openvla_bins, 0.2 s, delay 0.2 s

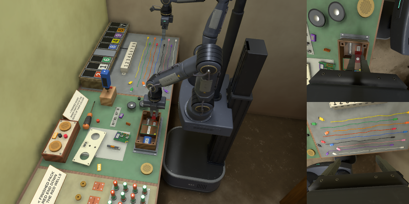R 74 -447 1531, -1 69 72, 17 -71 68, 110. L 4 65 1277, -2 69 72, 99 12 -9, 15. Base. Camera 1890, 2 -69 -72

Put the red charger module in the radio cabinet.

128 128 128 128 128 128 255 128 128 128 128 128 128 0 128 128 128
